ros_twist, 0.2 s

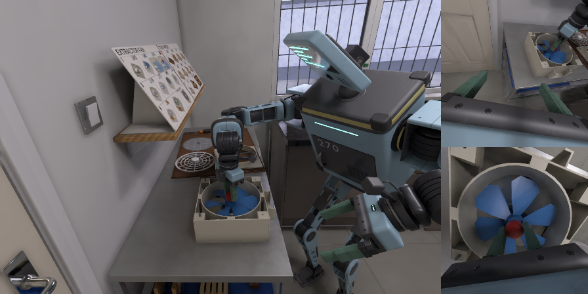R 571 -100 103, 0 1 -100, 3 100 1, 35. L 550 258 220, 47 -61 -64, -79 -61 1, 110. Base. Camera 910 456 606, -44 -79 -43, -86 51 -6

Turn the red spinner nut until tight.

right_twist: {linear: {x: 0.000, y: 0.000, z: 0.000}, angular: {x: -0.01, y: 0.00, z: -2.01}}
right_gripper: {position: 0.029}
left_twist: {linear: {x: 0.000, y: 0.000, z: 0.000}, angular: {x: 0.00, y: 0.00, z: 0.00}}
left_gripper: {position: 0.110}
cmd_vel: {linear: {x: 0.000, y: 0.000}, angular: {z: 0.00}}
